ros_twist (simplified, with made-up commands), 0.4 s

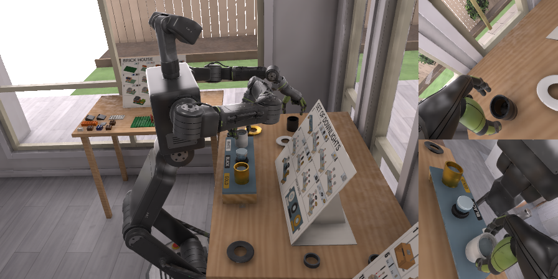R 302 111 942, -1 -1 -100, -92 -38 1, 54, tips 16 11 125, 24 80 125, 6 80 125, -10 40 66, -21 40 59. L 615 266 917, 0 0 -100, -90 43 0, 66, tips 15 -7 125, 24 -88 126, 6 -87 126, -10 -40 66, -22 -39 60. Base. Camera -52 -1200 1752, 13 84 -52, 98 -21 -8

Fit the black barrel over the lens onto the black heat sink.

right_twist: {linear: {x: 0.002, y: 0.000, z: -0.001}, angular: {x: 0.02, y: 0.01, z: -0.09}}
right_gripper: {position: 0.037}
right_thumb: {thumb_x: 0.001, thumb_y: 0.043, thumb_z: -0.005}
right_index: {index_x: -0.002, index_y: -0.009, index_z: -0.002}
right_middle: {middle_x: 0.000, middle_y: -0.010, middle_z: -0.004}
right_ring: {ring_x: 0.000, ring_y: 0.000, ring_z: -0.005}
right_little: {little_x: 0.002, little_y: 0.000, little_z: -0.006}
left_twist: {linear: {x: -0.001, y: -0.001, z: 0.001}, angular: {x: 0.00, y: 0.00, z: 0.00}}
left_gripper: {position: 0.065}
left_thumb: {thumb_x: 0.000, thumb_y: 0.000, thumb_z: 0.000}
left_index: {index_x: 0.000, index_y: 0.000, index_z: 0.000}
left_middle: {middle_x: 0.000, middle_y: 0.000, middle_z: 0.000}
left_ring: {ring_x: 0.000, ring_y: 0.000, ring_z: 0.000}
left_little: {little_x: 0.000, little_y: 0.000, little_z: 0.000}
cmd_vel: {linear: {x: 0.000, y: 0.000}, angular: {z: 0.000}}
